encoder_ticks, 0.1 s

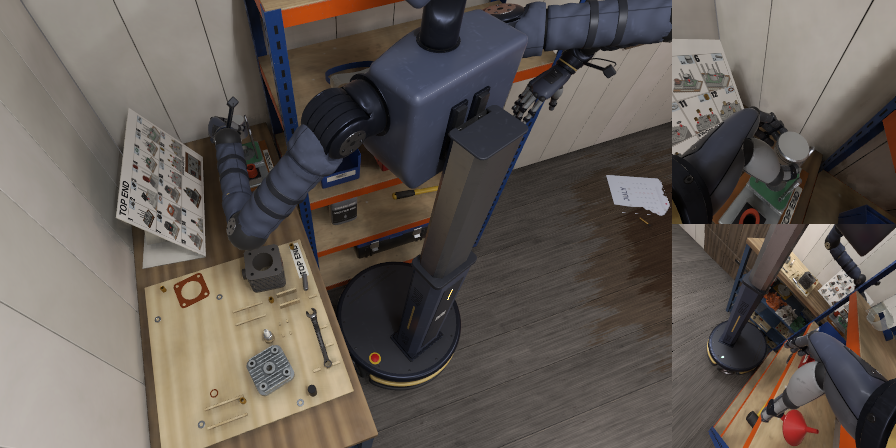R joints 72 143 -118 115 123 -70 -132, 17 -466 242, 0 0 -100, 13 99 0, 96, tips 15 -12 123, 21 106 124, 4 106 125, -13 107 122, -28 104 102. L joints 11 41 -23 97 30 -31 77, 599 250 198, 39 -66 -64, -86 -51 0, 49, tips 15 -16 124, 20 -81 125, 3 -78 125, -12 -74 122, -28 -76 109. Torso joints 933. Base. Camera -422 566 1135, 46 -31 -83, -60 -80 -4
2870,3675,705,3360,3452,1254,547,96,15,-12,123,21,106,124,4,106,125,-13,107,122,-28,104,102,2169,2518,1781,3147,2394,1692,2920,49,15,-16,124,20,-81,125,3,-78,125,-12,-74,122,-28,-76,109,933,0,0,2048

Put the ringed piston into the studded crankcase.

2870,3674,705,3359,3452,1254,547,96,15,-12,123,21,106,124,4,106,125,-13,107,122,-28,104,102,2166,2504,1773,3114,2388,1722,2907,33,17,-30,122,20,-70,124,4,-75,124,-13,-74,122,-28,-76,109,933,0,0,2048
